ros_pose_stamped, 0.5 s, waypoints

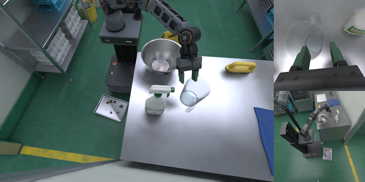R 590 487 1029, 57 19 -80, 27 -96 -3, 50. Camera 941 308 1551, -45 -9 -89, -13 99 -4
pose: {position: {x: 0.5898, y: 0.4872, z: 1.0288}, orientation: {x: -0.941, y: -0.124, z: -0.310, w: 0.059}}
gripper: {position: 0.0502}

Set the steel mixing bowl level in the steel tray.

pose: {position: {x: 0.4124, y: 0.4868, z: 1.0516}, orientation: {x: -0.934, y: -0.258, z: -0.213, w: -0.124}}
